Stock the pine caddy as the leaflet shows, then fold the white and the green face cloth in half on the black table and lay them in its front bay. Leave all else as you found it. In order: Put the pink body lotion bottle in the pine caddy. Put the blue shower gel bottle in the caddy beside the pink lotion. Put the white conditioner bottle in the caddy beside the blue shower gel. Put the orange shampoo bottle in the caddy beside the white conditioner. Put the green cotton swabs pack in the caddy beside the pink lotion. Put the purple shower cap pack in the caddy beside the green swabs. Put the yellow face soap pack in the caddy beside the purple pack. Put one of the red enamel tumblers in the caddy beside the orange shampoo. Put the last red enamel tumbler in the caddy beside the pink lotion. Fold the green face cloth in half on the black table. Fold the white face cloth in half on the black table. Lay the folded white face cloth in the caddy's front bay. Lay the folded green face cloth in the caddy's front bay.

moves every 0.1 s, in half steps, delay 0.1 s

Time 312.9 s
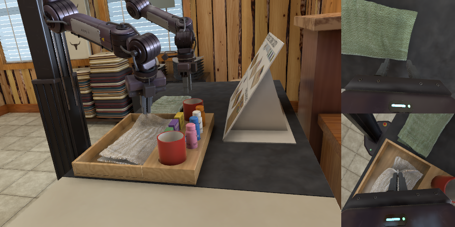C520 R475566452488593534594500534004e410488484 L512574534500600500525500597047e463480591

R494506515487500495500
R492508514485500494500
R494506515485500494500e462504493
R493506517485500494500e459504488 Le508496501
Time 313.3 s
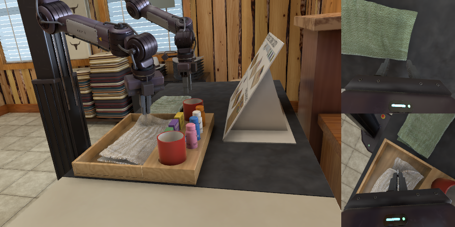C520 R474568455491596525594500534004e404488485 L512574534500600500526500597047e463480591

R492508516485500494500e461502489
R493508517483500493500e464500488
R493508517483500493500
R495508517485500494500
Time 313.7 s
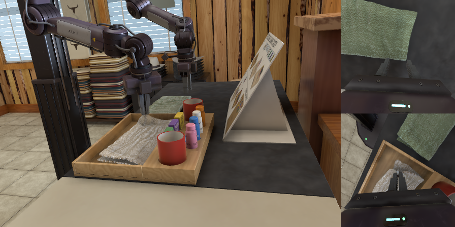C520 R473570459496599511594500535004e393488482 L512574534500600500525500597047e464480591

R495510517487500495500
R493514517489500496500
R492516514491500496500
R492518514
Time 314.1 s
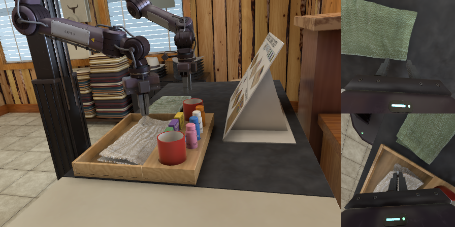C520 R472572463499600502594500534004e389488479 L512574534500600500525500597047e464480591

R493520512498498499500
R496522511
R496522509
R496518509
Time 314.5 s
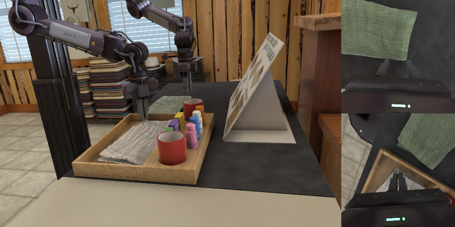C520 R471577465500600500594500535004e388488478 L512574534500600500526500597047e464480591

R496516509
hold
R497502501
hold
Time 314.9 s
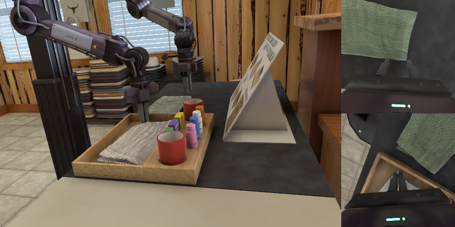C520 R471580467500600500594500535004e389488478 L512574534500600500526500597047e464480591

hold
R497500501500500500508
hold
hold
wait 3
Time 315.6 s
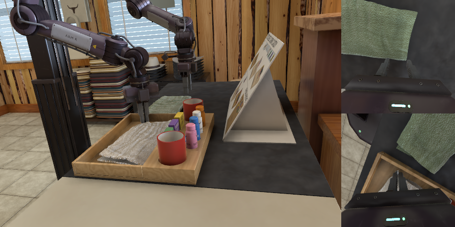C520 R471580467500600500594500535011e389488478 L512574534500600500525500597047e464480591

R498500499500502500507
hold
hold
hold
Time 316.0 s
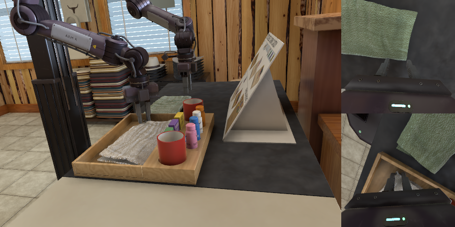C520 R471580467500600500594500534019e389488478 L512574534500600500525500597047e464480591

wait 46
R497500501500500500506
hold
hold
hold
hold
hold
R500500500501498498504
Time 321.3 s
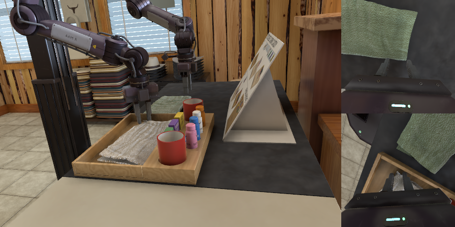C520 R471580467500600500594500534024e389488478 L512574534500600500526500597047e464480591

hold
R500498500500500500500
R498496499
R498496499
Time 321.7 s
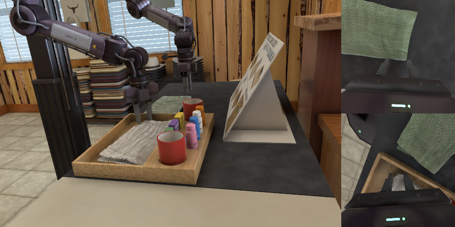C520 R471580467500600500594500535028e389488478 L512574534500600500526500597047e464480591

R497498501
hold
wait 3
R498488499
R498478499
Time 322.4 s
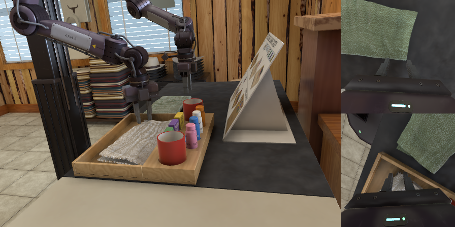C520 R471579467500600500594500535028e388488478 L512574534500600500526500597047e464480591

R499470502
R499466502
R501468503500496500500
R504474506500492500503
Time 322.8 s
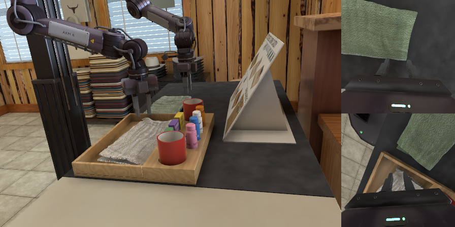C520 R471572467500600500593500536028e386488478 L512574534500600500526500597047e464480591

R508480507500488500500
R511486511500484500505
R514490514500480500500
R513494516500478500508
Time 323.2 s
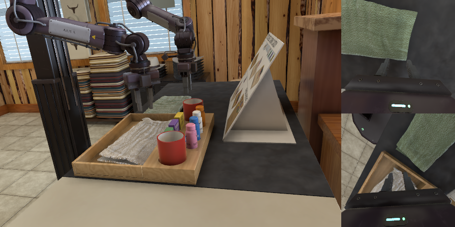C520 R474569469500600500588500547033e387488476 L512574534500600500525500597047e464480591

R513496516500478500500
R514496514500478500500
R512496513500480500500
R509496510500486500500
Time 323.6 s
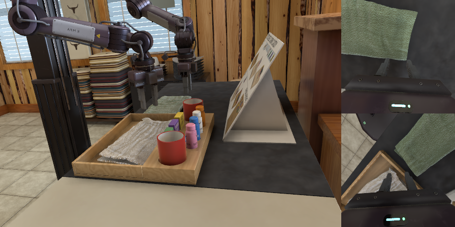C520 R477568472500600500580500560036e389488475 L512574534500600500526500597047e464480591

R506498507500490500500
R502498505
R499498502501498498500
hold
